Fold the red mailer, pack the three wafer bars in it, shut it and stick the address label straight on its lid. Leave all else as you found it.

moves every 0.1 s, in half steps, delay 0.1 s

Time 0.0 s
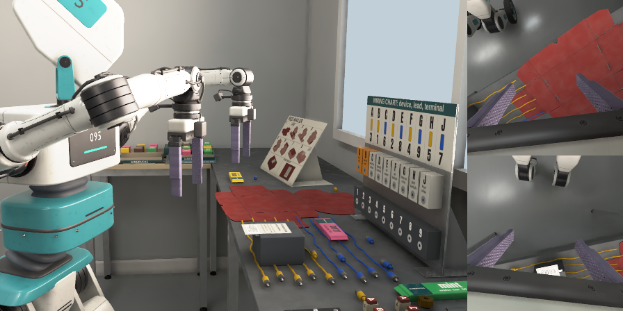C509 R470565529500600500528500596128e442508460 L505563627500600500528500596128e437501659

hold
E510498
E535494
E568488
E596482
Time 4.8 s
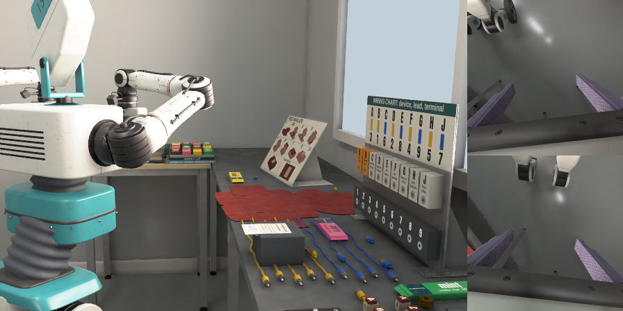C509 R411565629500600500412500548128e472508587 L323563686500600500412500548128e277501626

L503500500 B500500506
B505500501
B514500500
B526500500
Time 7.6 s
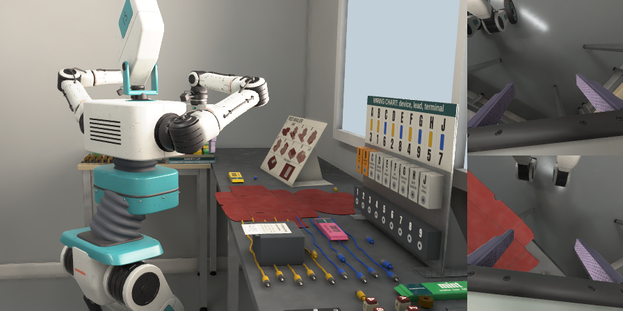C509 R468565684500600500428500570128e516508626 L399563762500600500428500570128e339501717

B500500424
B500500427
L500500500 B500500432
B500500439
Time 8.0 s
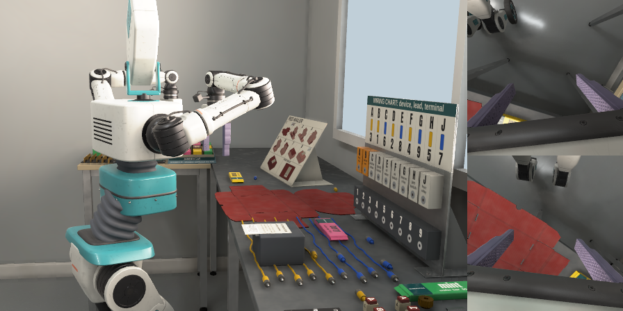C509 R484565669500600500447500585128e517508602 L434563761500600500447500584128e366501731

B500500447
L498500502 B500500456
B500500466
B500500478
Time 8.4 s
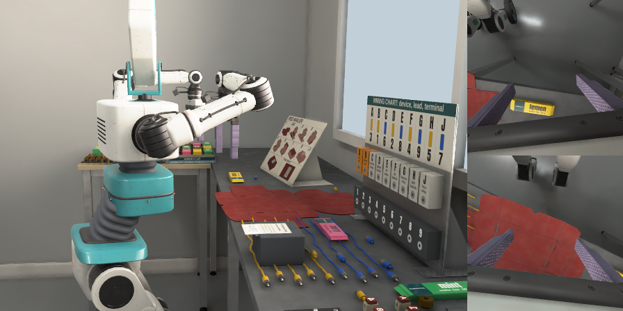C509 R493565656500600500461500592128e515508585 L459563755500600500461500592128e387501737

L498500500 B500500490
R498500502 L496500502
hold
hold
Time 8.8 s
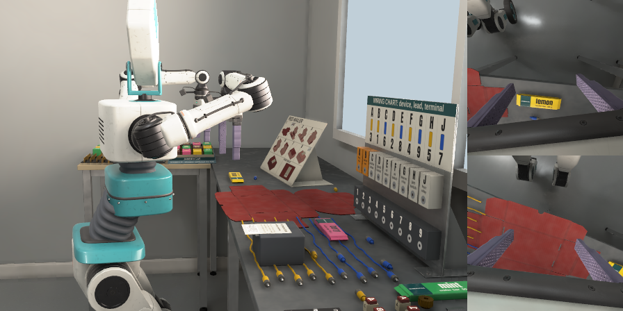C509 R495565653500600500465500594128e513508581 L465563753500600500465500594128e392501738

hold
E499500
E489500
E467502
E438505
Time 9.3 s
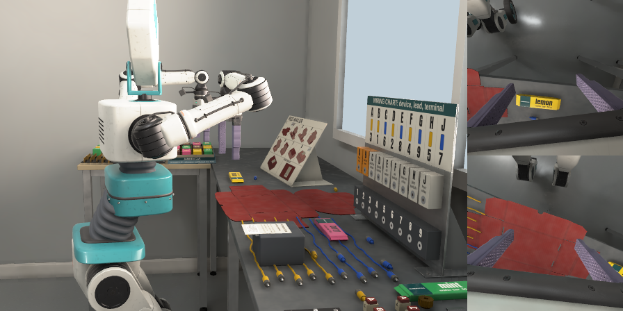C509 R495565653500600500465500594128e513508581 L465563753500600500465500594128e391501738

E407508
E379511
E358512
E346513
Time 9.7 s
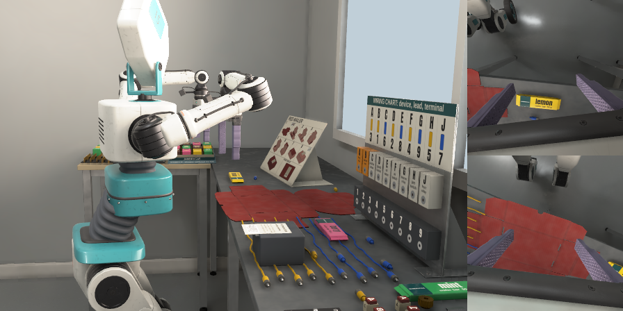C509 R495565653500600500465500594128e513508581 L465563753500600500465500594128e391501738

E343513
E349513
E363512
E386510
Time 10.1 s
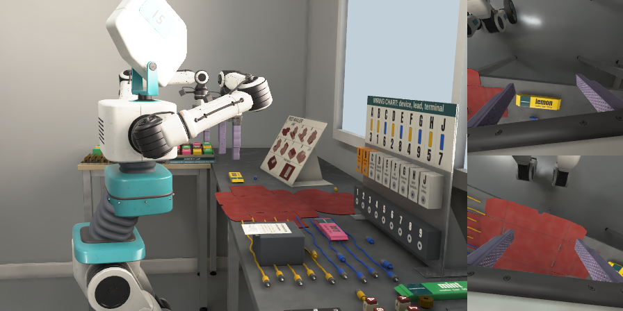C509 R495565653500600500465500594128e513508581 L465563753500600500465500594128e391501738

E415507
E449504
hold
hold
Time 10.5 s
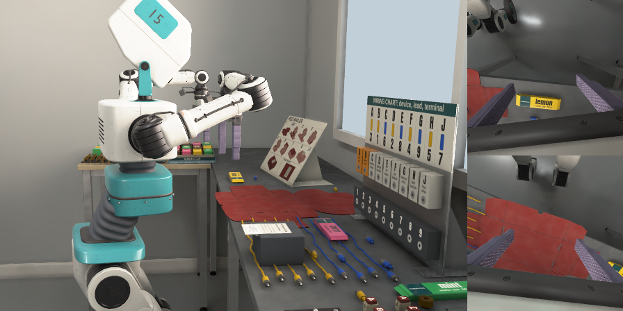C509 R495565653500600500465500594128e513508581 L465563753500600500465500594128e391501738

hold
hold
hold
hold
R536504449490490486500 L531514511514524486500
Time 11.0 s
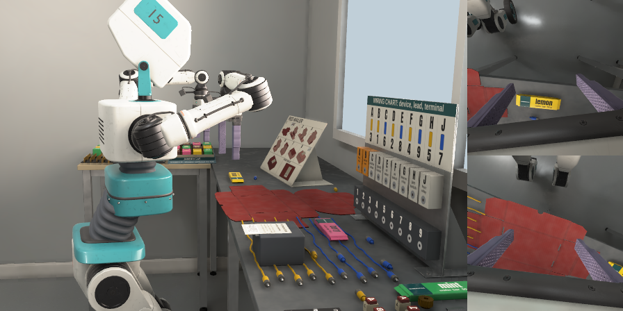C509 R495565653500600500465500594128e513508581 L465563753500600500465500594128e391501738

R575506396482478475500 L562528518529548472500
R590506378478474470500e509478416 L575526510535558467500
R590506378479474468497e497464413 L579518500535558467500
R589502380477474468500e489462411 L580512490533558467500
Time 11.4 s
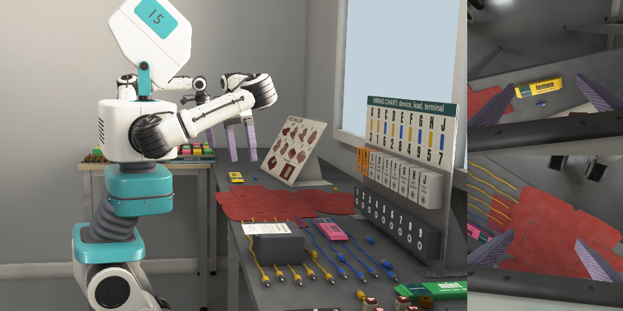C509 R510567632519598489453519586128e515506569 L478568756522596517497483599128e388506740

R591498381477474468496e481464412 L580508478534558465500
R595488383475474466500e481476412 L578506464536556465500
R596478387473472465500e483490412 L574502453536556465497
R598474390473470465500e482502408 L570502440537556467500
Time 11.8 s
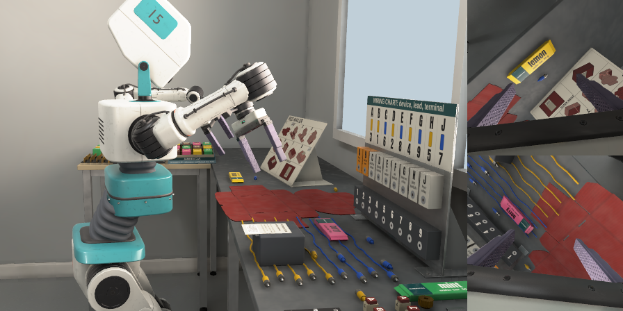C509 R530565607545587480445545570124e513499549 L495570750554581525530454584128e385517743

R600470392473470463497e475510397 L564502429538554465496
R598464392474468460500e466520394 L553508421540552466500
R597454396472466457500e457532384 L541508419542550464500
R595446397470464457500e444550376 L531510428542548464500
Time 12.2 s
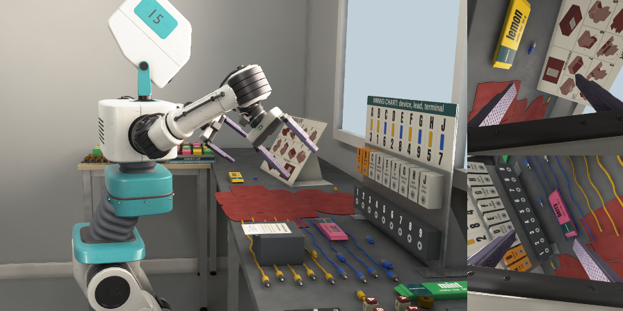C509 R552558584572566479448572546121e507501527 L508571734580557518543424549124e382530745

R590444401468462457496e429574370 L525510441544546462500e472620482
R579446407468462457500e412592373 L519508456544540464500
R566448413470462457500e396618385 L513506468541534468497
R554456423474460460497 L510504477539532470496
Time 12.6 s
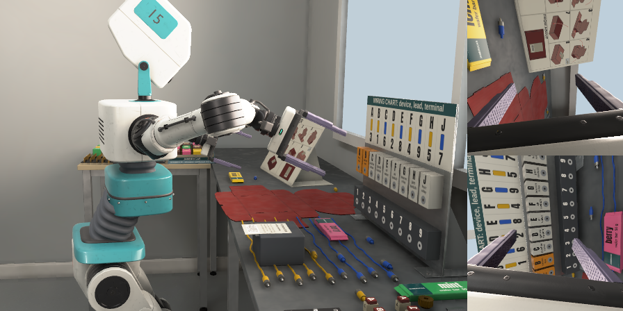C509 R570547563593536492465592515117e492516499 L513573722596529503529405508124e377552741

R542464427476462462500 L507500483539534472500
R531468428473464463500e375632458 L505498483541534472500
R523474429473462463500e383600482 L506498475543538472500
R515480431475460466494e398558490 L505496468545540472500
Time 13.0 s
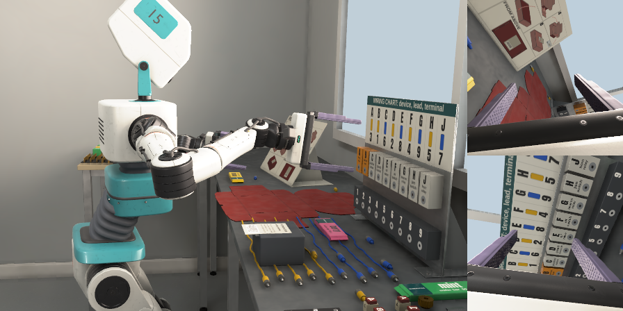C509 R579539547598510515491599490114e467547483 L514573718598510484505404473120e374559739

R502488446480466473500e424516492 L501498468538536478500
R492496462485474479500 L499500469528530486500
R488500474487476482500 L498502473526526490500
R488502474486476484493 L498504473526524490497
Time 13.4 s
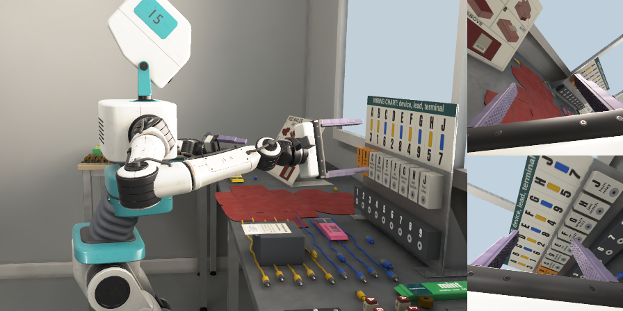C509 R579538536593496537514596476108e450551481 L515573711592503461482416449120e378557741

R477510480483468481500e487430494 L495506465530528488500
R461522492477458480500e499448496 L495506457537536485500
R442534507473448480493 L493508450541542484500
R421540538469440479500 L490510446547546485500
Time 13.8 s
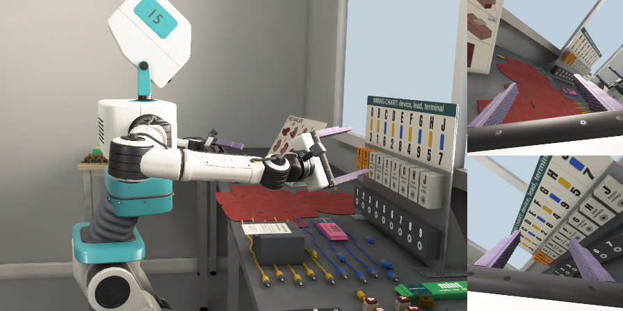C509 R573541532578491561535588469094e446537479 L514574703581507441460433437117e384557743

R406542571467436481492 L488512446551548484500
R404538600466440483500 L486512449551550482500
R411530616469446481490 L485512455551550482496
R423522618469450475500 L485510463552550480500
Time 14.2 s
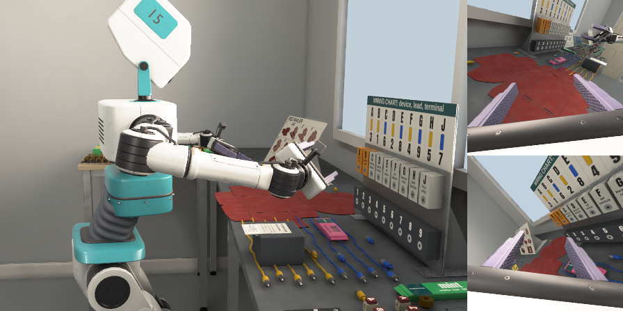C509 R553549548543501590561573470077e450534480 L511577691557525421429465438113e396561744

R440518602469448465488 L486508472550550477500
R459514571469446453500 L489508480550550477500
R474514535468444443489 L490508484548552477500
R484514502470442435500 L492508489546552475500
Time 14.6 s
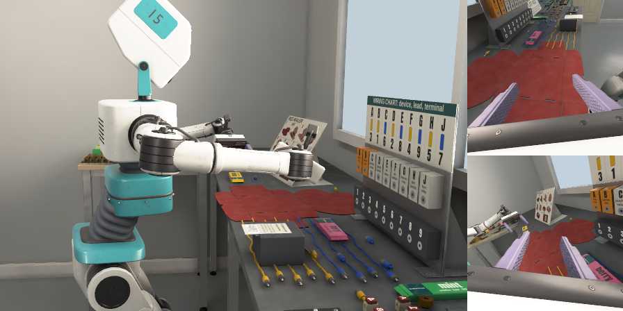C509 R542553567508516598589544485055e461535481 L509579686532549419407499463113e412562743

R490512484476450444500 L495508495540544480500
R494506489488472470500 L498504498522524489500
R496502497
L498500500
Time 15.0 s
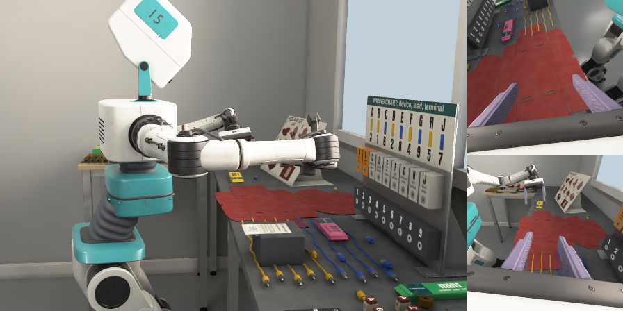C509 R540555565488530595599512509053e474536485 L508580684518564425402516490113e424560741

hold
R493504503493492491491 L500502500507508497497
R474516508479466468500 L500506498524528486500
R455526519465444452483 L503510496538546476500
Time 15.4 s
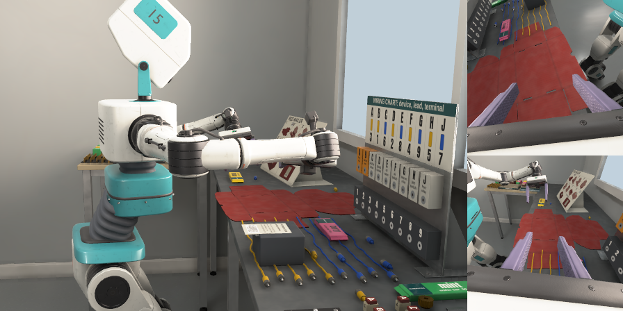C509 R538556565484535592599507514051e475536485 L508580684516567427402519496112e425560741

R442532536455436451500 L507514497542554474500
R433532552448434454491 L507516495542556476500
R429528566444436457500e573478550 L511516492542558478500
R426530574443436461490e587468566 L514518486542558478500
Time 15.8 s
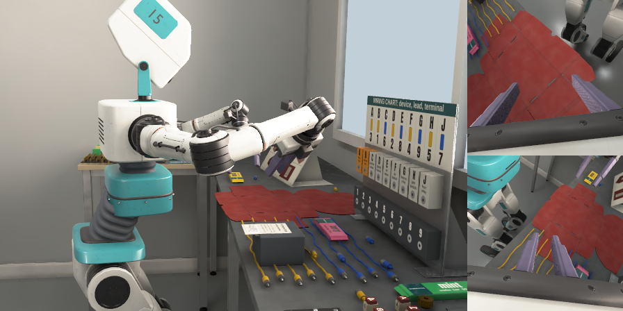C509 R525563575465572560578486561027e487536491 L509583683504585447415530543110e438556737

R424536575445436461500 L515518482542560480497e553464474
R427552568452432460491 L517518480541560484500e553444474
R436576547462428458500 L521516481541560486500e551440469
R454594525476422460494 L525516484538558488500e548448465
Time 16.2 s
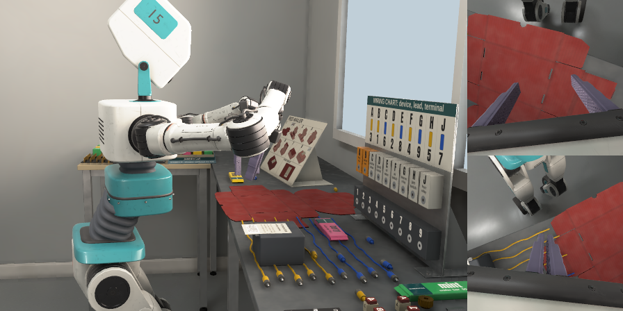C509 R509573589475596510535499594006e506529510 L513587679498597477448519584107e450547731

R480598513492420462500 L526520486534552491500
R504596511501432470500e512528516 L530534490525538494500
R520596515502462484500 L530556492513520496500
R522582514 L523564495
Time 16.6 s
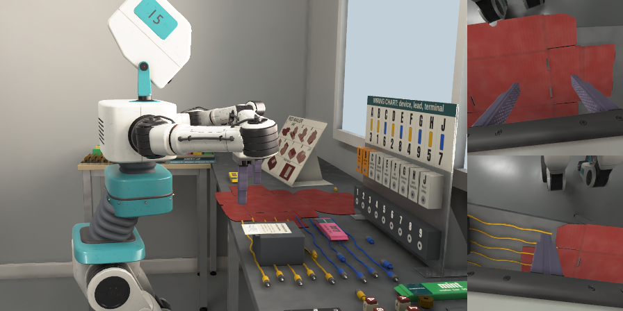C509 R506594593500600496483504598000e514532521 L519594677499600500481500598107e460540723

R515544506 L512538500
R506510503
L500498500
hold
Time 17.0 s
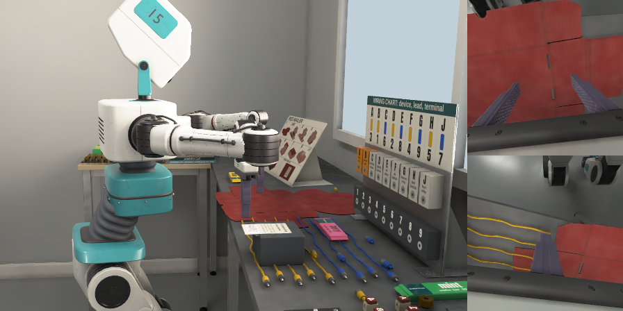C509 R508603594501600497481504598000e514537522 L521600677500600500482500598107e461543721

R500504500 L500508500
R499516504 L500528498
R497526506 L500546498
R499530508 L498552498
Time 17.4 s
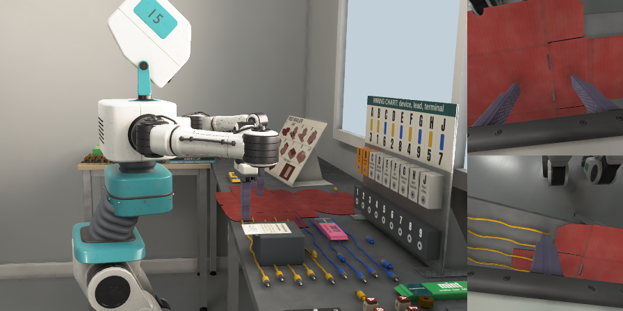C509 R508605595501600497481504598000e514538522 L521605676500600500482500598107e461544721

R498524510 L500542498
R498514514 L500534500
R499508518
R496508524
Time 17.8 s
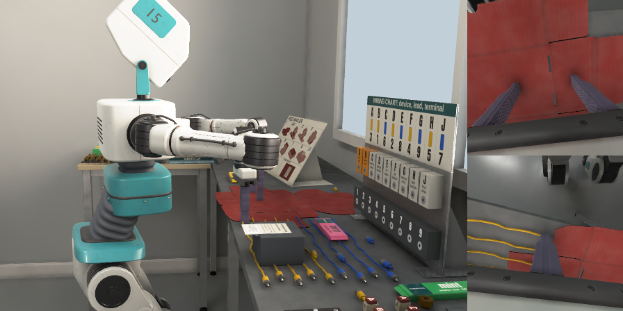C509 R508608596502600496482504598000e515539524 L521607676501600500482500598107e461547721

R498506524
R499502518
R500494514508500503500
R500486514519500505500
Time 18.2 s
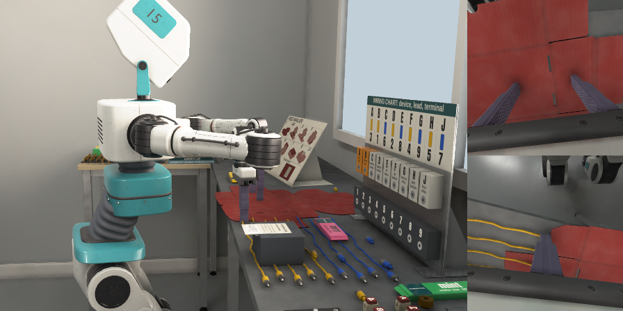C509 R507608598501600495482505598000e517540527 L521607676501600500482500598107e461547721

R502478516530500505500
R501474520538500506500
R500472528539500508500
R498472538533500507500
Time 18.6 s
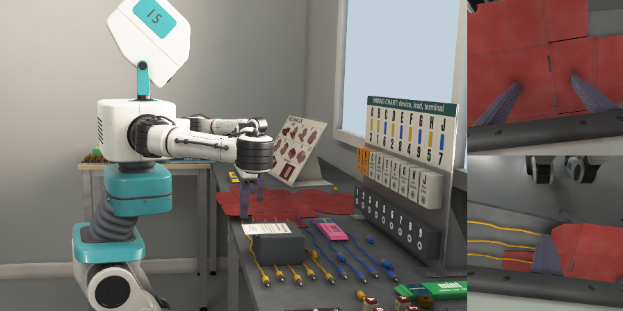C509 R507603599497599515482485597000e511540516 L521607676501600500482500598107e461547721

R496476550524500504500
R495482562514500502500
R493486570e533496550
R493494562498500500500e540488559
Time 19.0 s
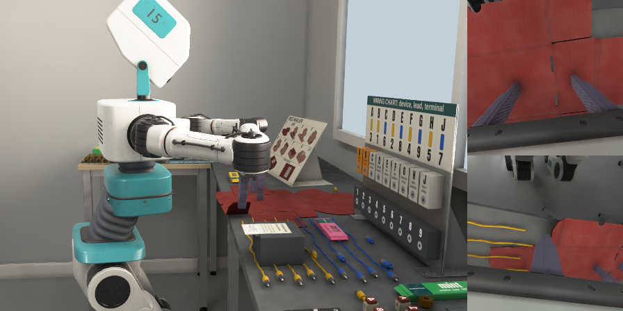C509 R505598608495596528483472594000e509540513 L521607676501600500482500598106e461547721

R494500554494500499500e538488569
R494510552488500498500e538498579
R495520548482500497500e537498591
R496532542478500497500
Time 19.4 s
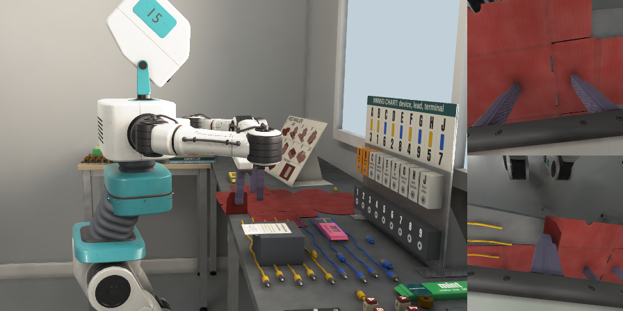C509 R503599619497598521482479596000e517538529 L521607676501600500482500598106e461546721

R496536538478500497500
R496538536480500497500
R497534532486498498500
R499518518492500499500
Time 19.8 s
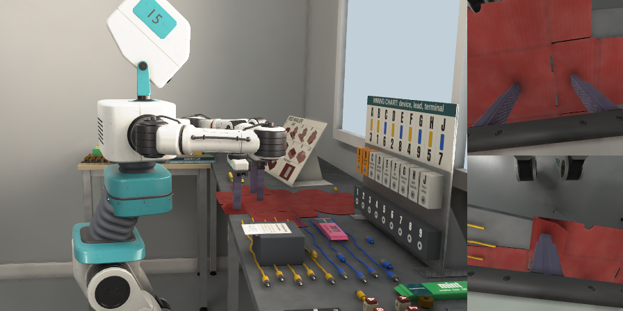C509 R501606627499600505482495598000e522538550 L521607676501600500482500598106e461547721

R503492505500500500500
R506446487506500503500
R523410467
R555416458
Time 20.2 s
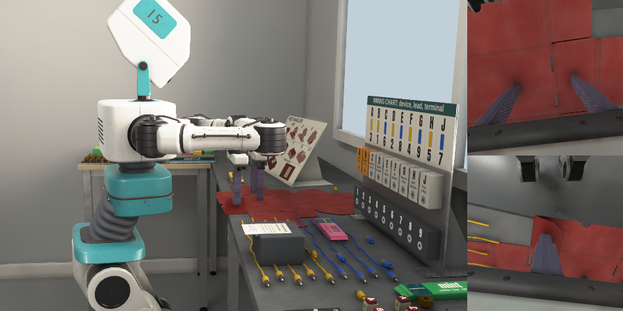C509 R502598626500600504482496598000e523536552 L521607676501600500482500598106e461547721

R585446459
R607480462
R619508462498500500500
R620526458494500499500
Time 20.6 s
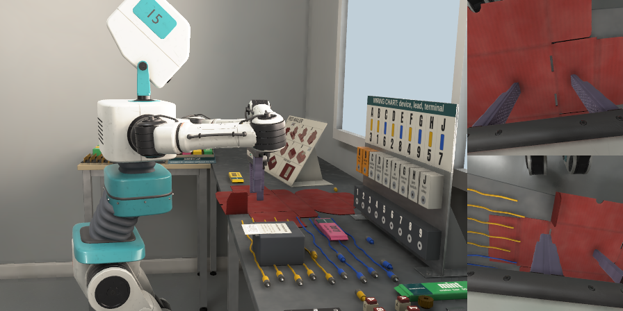C509 R521588617499600505482495598000e521531540 L521607676501600500482500598106e461547721

R618532454490500498500
R619534452490500496500e500500500
R618540456492500497500e503504509
R616548471494500497500
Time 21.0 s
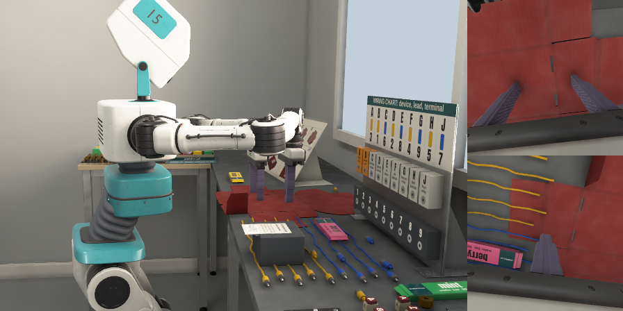C509 R547595607499600499482501598000e520533538 L521607676501600500482500598106e461547721

R595550484494500497500
R554530494
R518510501
hold
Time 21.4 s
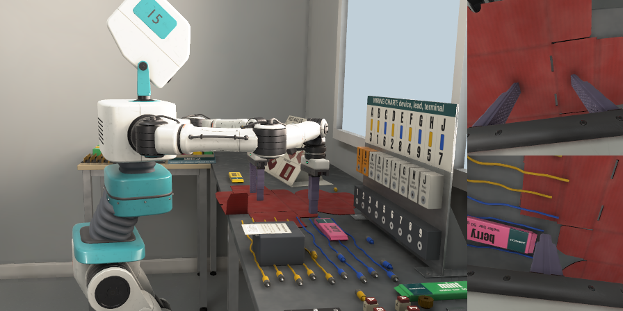C509 R562602603500600496482504598000e522536543 L521607676501600500482500598106e461547721

hold
R504504503
hold
R505506505
R505506505
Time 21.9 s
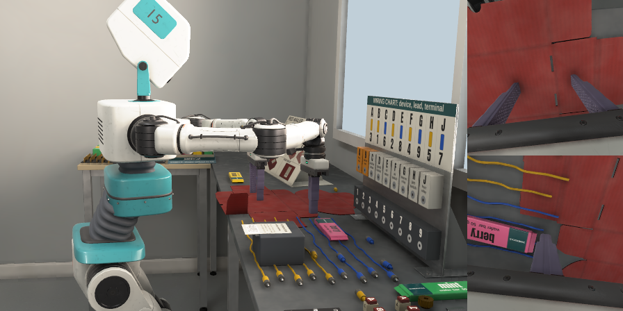C509 R562602604501600496482504598000e522536543 L521607676501600500482500598106e461547721

hold
R504504503
hold
hold
R501516506
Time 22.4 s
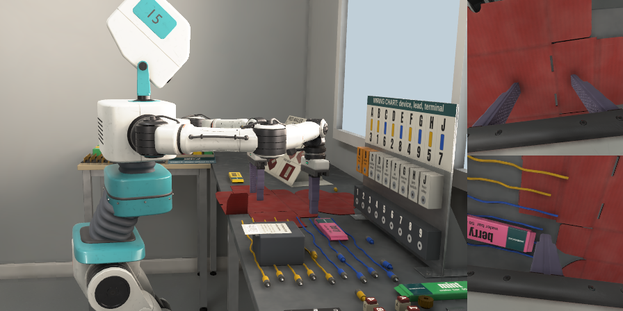C509 R563602604501600496482504598000e522536544 L521607676501600500482500598106e461547721

R498530510
R498536512500502500500
R498532514
R498520516500502500500
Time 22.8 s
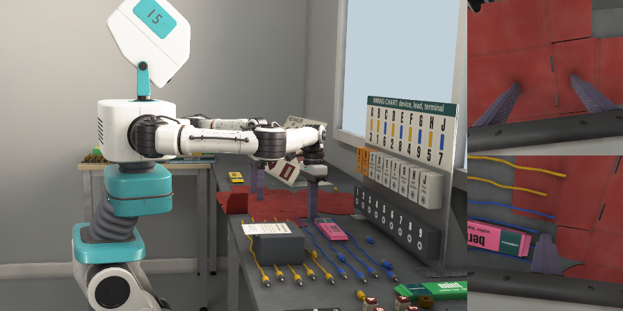C509 R562608606501600496483504598000e522538545 L521607676501600500482500598106e461547721

R499512520
R498512526502500502500
R498510526
R499506520
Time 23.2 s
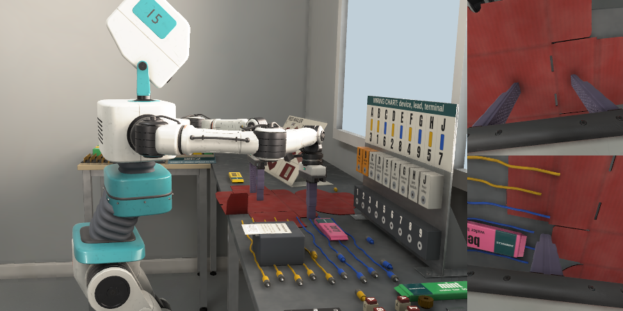C509 R561608608501600495484505599000e522539547 L521607676501600500482500598106e461547721

R500500516
R500492516514498502500
R499482518528498504500
R497476522538500506500
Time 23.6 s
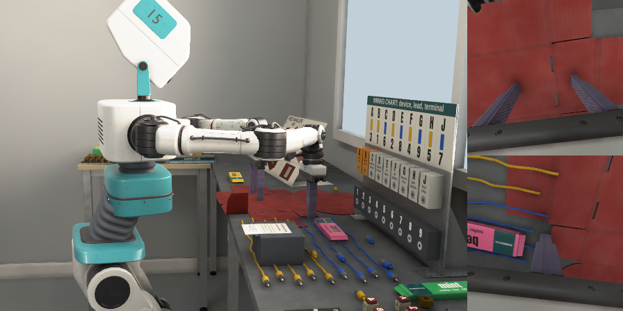C509 R562607609500600500483500599000e522539547 L521607676501600500482500598106e461547721

R496474528542500506500
R494474538536498505500
R492478549525498506500
R488482563516498504500
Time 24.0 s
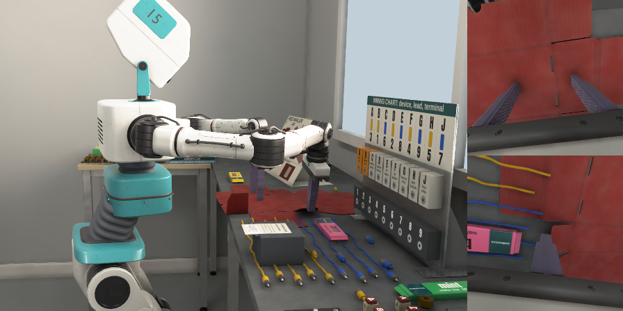C509 R561601611497597524485476596000e520540536 L521607676501600500482500598106e461547721

R485490573
R487500573502498502500
R495500556496500499500
R494508550490500498500
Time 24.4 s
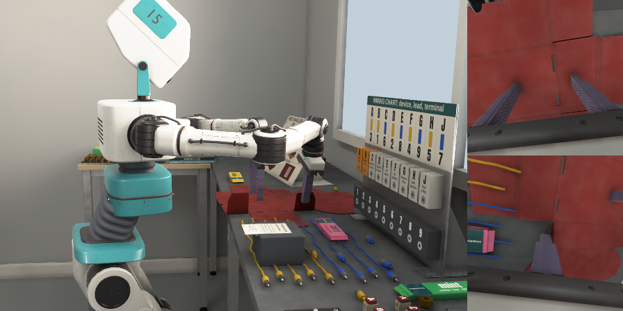C509 R559598625495596527484473595000e521540543 L521607677501600500481500598106e461547721

R494518550484500498500
R497530544478500497500
R498538538476500496500
R498540536478500497500
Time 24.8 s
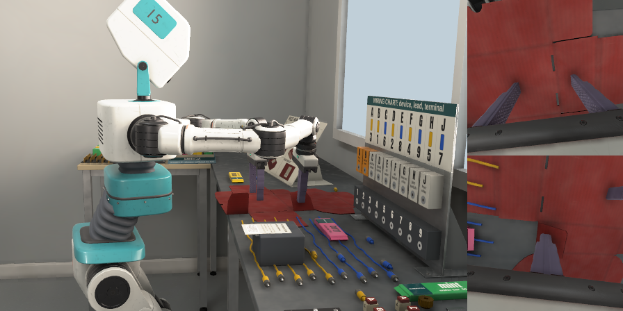C509 R557602635498599514483486598000e523539557 L521607677501600500481500598106e461547721

R499538534484500498500
R501524522490500498500
R502508510
R505474497504500501500
